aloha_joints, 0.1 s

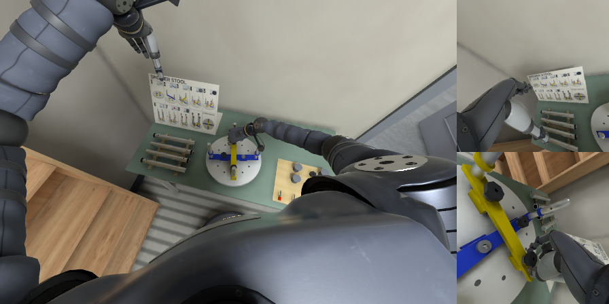R joints 29 40 -57 74 86 -35 -88, 532 -208 85, 37 -4 -93, 10 100 0, 11, tips 6 29 124, 24 66 126, 7 45 69, -10 40 63, -22 41 56. L joints 87 17 -67 91 52 -97 63, 603 24 539, 0 0 -100, -100 0 0, 96, tips 15 12 123, 21 -106 124, 4 -106 125, -13 -107 122, -28 -104 102. Torso joints 845. Base. Head -20 62. Camera 111 -22 819, 44 -16 -88, -34 -94 0
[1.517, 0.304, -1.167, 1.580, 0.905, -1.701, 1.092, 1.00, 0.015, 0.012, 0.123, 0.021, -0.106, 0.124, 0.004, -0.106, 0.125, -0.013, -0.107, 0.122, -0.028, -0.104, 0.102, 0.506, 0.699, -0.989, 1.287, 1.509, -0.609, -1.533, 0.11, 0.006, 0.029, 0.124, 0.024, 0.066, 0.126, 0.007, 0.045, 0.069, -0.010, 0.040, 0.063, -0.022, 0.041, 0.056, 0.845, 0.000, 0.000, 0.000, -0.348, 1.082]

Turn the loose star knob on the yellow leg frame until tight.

[1.517, 0.305, -1.167, 1.583, 0.905, -1.702, 1.093, 1.00, 0.015, 0.012, 0.123, 0.021, -0.106, 0.124, 0.004, -0.106, 0.125, -0.013, -0.107, 0.122, -0.028, -0.104, 0.102, 0.506, 0.701, -0.987, 1.290, 1.513, -0.609, -1.532, 0.00, 0.021, 0.045, 0.118, 0.018, 0.048, 0.119, 0.007, 0.044, 0.069, -0.010, 0.040, 0.063, -0.021, 0.041, 0.055, 0.845, 0.000, 0.000, 0.000, -0.345, 1.081]
